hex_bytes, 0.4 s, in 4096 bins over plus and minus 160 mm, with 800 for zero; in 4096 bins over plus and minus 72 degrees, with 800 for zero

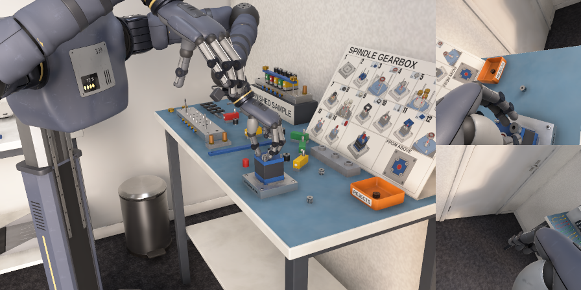R -26 191 730, 0 100 0, 87 0 -49, 96, tips 15 -12 123, 21 106 124, 4 106 125, -13 107 122, -28 104 102. L 94 462 1059, -1 100 0, -92 0 39, 17, tips 15 -31 125, 24 -63 126, 7 -63 126, -10 -40 66, -21 -39 60. Base. Camera 575, -2 38 92, 100 5 0

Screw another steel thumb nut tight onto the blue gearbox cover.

80080080080080080000080080080080080080080080080080080080080080080080A7FA7FF7F78022D3D1A800800800800800800800800800800800800800800800800800800
